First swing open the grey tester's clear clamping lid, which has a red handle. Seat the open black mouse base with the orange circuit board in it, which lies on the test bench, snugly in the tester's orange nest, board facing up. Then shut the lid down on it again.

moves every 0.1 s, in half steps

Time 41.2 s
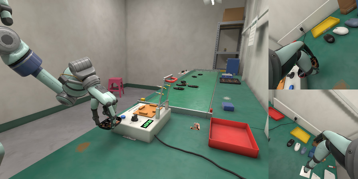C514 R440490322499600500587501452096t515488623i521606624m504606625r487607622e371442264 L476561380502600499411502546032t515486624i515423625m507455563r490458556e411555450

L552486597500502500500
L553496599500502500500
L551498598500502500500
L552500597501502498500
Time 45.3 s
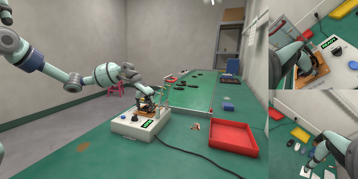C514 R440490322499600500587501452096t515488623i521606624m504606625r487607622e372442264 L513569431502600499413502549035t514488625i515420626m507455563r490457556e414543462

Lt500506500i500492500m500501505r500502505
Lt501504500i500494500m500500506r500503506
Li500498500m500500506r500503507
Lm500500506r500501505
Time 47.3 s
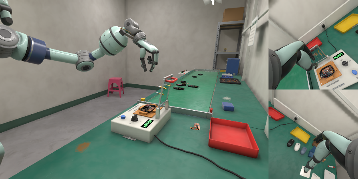C514 R440490322499600500587501452096t515488623i521606624m504606625r487607622e372442264 L518520435497600501413497549005t515468624i516440625m507457574r490460566e430513467

L557488474e575500413
L572492464500500500500e585498387
L586498456502500501500e586474376
L584504455
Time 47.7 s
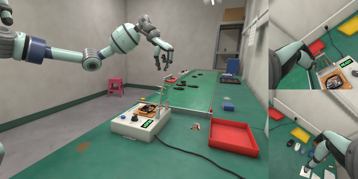C514 R440490322499600500587501452096t515488623i521606624m504606625r487607622e371442264 L534519428495600501413495549004t516467625i516439626m507457574r490460566e444510449

L571514461503500499500
L539526478
L509532491
L496526500
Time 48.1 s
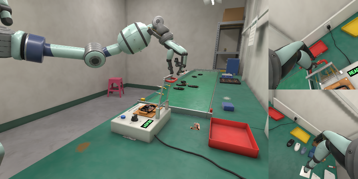C514 R440490321499600500587501452096t515488623i521606624m504606625r487607622e371442264 L544524423495600503413494549004t516467625i516439626m507457574r490460566e450505439

hold
L494502499
hold
hold
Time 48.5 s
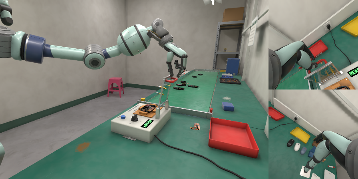C514 R440490321499600500587501452096t515488623i521606624m504606625r487607622e371442264 L544525423496600503413495549004t516467625i516439626m507457574r490460566e450507439

hold
L496514500t500501500
L496528498499500502500t500502500i500498500
L495536497
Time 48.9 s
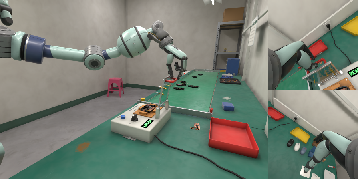C514 R440490322499600500587501452096t515488623i521606624m504606625r487607622e371442264 L544528422495600502413494549005t515468625i516439626m507457574r490460566e450508439

L493534501
L486522508499498497500
L476516514499498497500t500502500
L465516522497500494500
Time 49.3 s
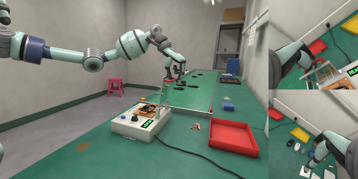C514 R439490321499600500587501452096t515488623i521606624m504606625r487607622e371442264 L543531423496600503413495549005t515467624i516438626m507457574r490460566e448511442

L458514527492500489500t500503500
L447504535490500485500t500502500
L435498535490500485500
L432502536490500485500e446540548
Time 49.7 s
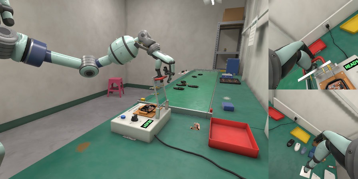C514 R440490322499600500587501452096t515488623i521606624m504606625r487607622e371443264 L533532429506600498413506549007t515469624i516438626m507457574r490460566e436520457

L436512534489502487500e451556523
L438524535491502488500e453568506
L440534535490500485500e446574503
L440538535490500485500e441572500
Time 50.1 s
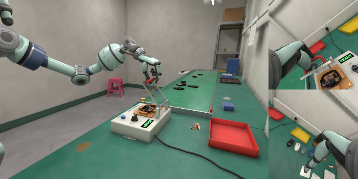C514 R440490322499600500587501452096t515488623i521606624m504606625r487607622e372442264 L521536436518598490415520548007t515469624i516438626m507457574r490460566e421534463

L443542533490500485500e445566493
L453542527492500486500t500501501
L464544519492500489500
L474540515494500490500
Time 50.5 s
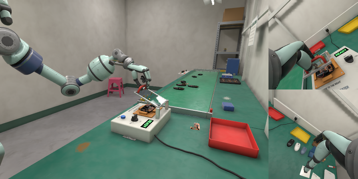C514 R440490322499600500587501452096t515488623i521606624m504606625r487607622e371443264 L511545442528595484418532546008t515470625i516438626m507457574r490460566e407548462

L480534512495500493500
L484528509497500494500t500499500
L487522507498500495500
L491516504497500496500
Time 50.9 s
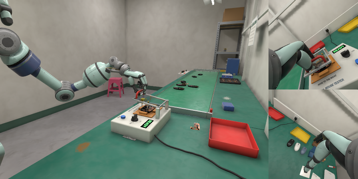C514 R440490322499600500587501452096t515488623i521606624m504606625r487607622e371443264 L508552443533593482419538546007t515469625i516438626m507457574r490460566e401554459

L494510503
L496508503498500499500
L496506503
L495506502499500497500
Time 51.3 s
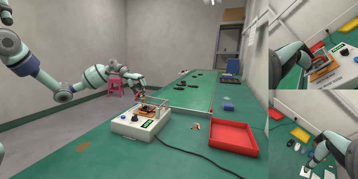C514 R440490322499600500587501452096t515488623i521606624m504606625r487607622e371443264 L508554444534592480420539545007t515469625i516438626m507457574r490460566e400555459

L495504502
L496504503
L496504503
L497506501498500499500
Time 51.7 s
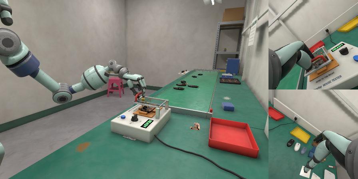C514 R440490322499600500587501452096t515488623i521606624m504606625r487607622e371443264 L507555444535592480420540545007t515469625i516438626m507457574r490460566e399556458

L497506501
L500506500t500500499
Lt500501499
L497502501
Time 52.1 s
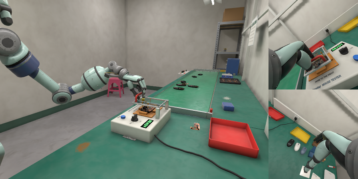C514 R440490322499600500587501452096t515488623i521606624m504606625r487607622e371443264 L508556444535591480420541545006t515468624i516438626m507457574r490460566e398557458

Lt500502500
Lt500503501
L497498501t500506501i499498499
L496494503t500510501i499494499
L494492503t500515501i499491500
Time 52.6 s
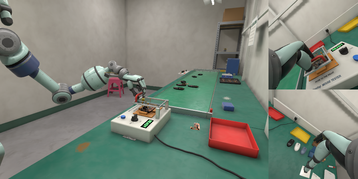C514 R440490321499600500587501452096t515488623i521606624m504606625r487607622e371443264 L507556444535591480420541545011t515472624i515434625m507457574r490460566e398557458

L494492503t500519500i500489500
L496494503t500521499i500489500
L496492503t500512500i500489500
L494488503t500503500
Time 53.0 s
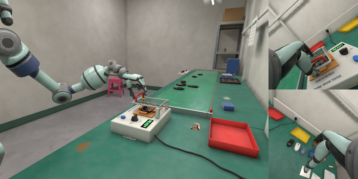C514 R440490322499600500587501452096t515488623i521606624m504606625r487607622e371443264 L507555444535591480420541545039t515492624i515420625m507457574r490460566e398556458

L488478505t500497501
L485464508
L480444512
L474428515
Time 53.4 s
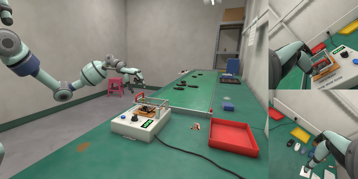C514 R440490322499600500587501452096t515488623i521606624m504606625r487607622e371443264 L503545446536591480420541545037t515489625i515418625m507457574r490460566e398554461

L471420516
L474424515
L480440512
L487462507
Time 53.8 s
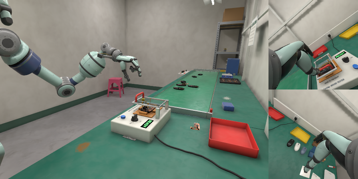C514 R440490322499600500587501452096t515488623i521606624m504606625r487607622e371443264 L499531449536591480420541545036t515489625i515418625m507457574r490460566e400549465

L493480505
hold
hold
hold
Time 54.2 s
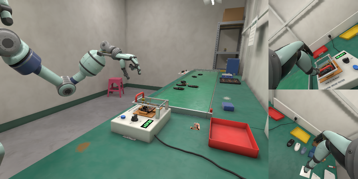C514 R440490322499600500587501452096t515488623i521606624m504606625r487607622e371443264 L498530449536591480420541545036t515489625i515418625m507457574r490460566e401548466

hold
hold
hold
hold
